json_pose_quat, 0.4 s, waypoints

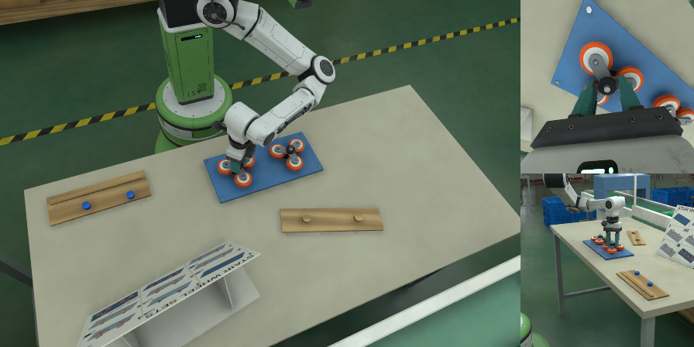R 626 -37 62, 0 0 -100, -70 71 0, 41. Base. Camera 1209 -295 1041, -45 27 -85, 39 92 8
{"arm": {"position": [0.626, -0.037, 0.062], "rotation": [0.001, 0.381, -0.925, -0.001], "gripper": 0.041}, "base": [0.000, 0.000, 0.000]}

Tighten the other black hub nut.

{"arm": {"rotation": [0.000, 0.380, -0.925, -0.001], "gripper": 0.001}}
